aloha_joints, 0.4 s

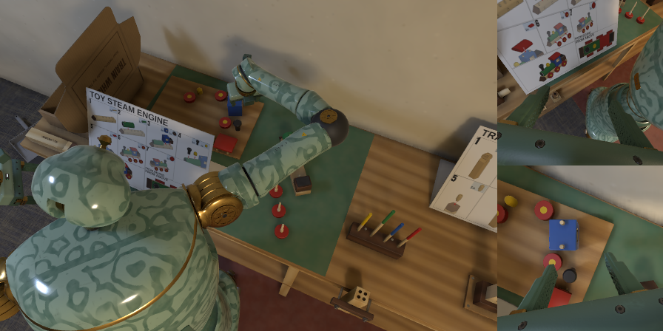R joints -7 99 11 113 -119 76 17, 473 -471 128, 31 -6 -95, -19 -98 0, 68. L joints 77 69 -57 134 -86 76 -56, 369 143 218, -5 -71 -70, -100 7 0, 84. Torso joints 242. Base. Camera -233 -185 1131, 42 -18 -89, -40 -91 -1
[1.351, 1.211, -0.987, 2.339, -1.504, 1.330, -0.981, 0.76, -0.130, 1.720, 0.194, 1.965, -2.071, 1.327, 0.304, 0.62, 0.242, 0.000, 0.000, 0.000]

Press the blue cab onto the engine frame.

[1.351, 1.213, -0.986, 2.341, -1.502, 1.329, -0.980, 0.76, -0.530, 2.013, 0.381, 1.810, -1.852, 1.087, 0.640, 0.62, 0.242, 0.000, 0.000, 0.000]
